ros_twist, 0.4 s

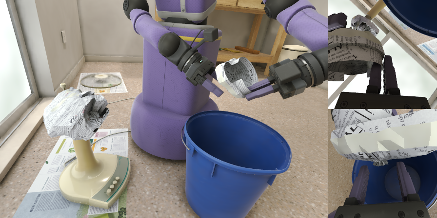R 256 245 390, -6 88 -47, 97 -6 -23, 42. L 287 316 401, 29 -77 -56, 52 62 -58, 4. Camera 712 336 534, -78 -44 -45, -52 85 7

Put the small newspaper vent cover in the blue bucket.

right_twist: {linear: {x: 0.070, y: -0.157, z: 0.069}, angular: {x: -0.03, y: 0.00, z: -0.17}}
right_gripper: {position: 0.042}
left_twist: {linear: {x: -0.006, y: -0.004, z: -0.005}, angular: {x: 0.15, y: -0.03, z: -0.09}}
left_gripper: {position: 0.000}
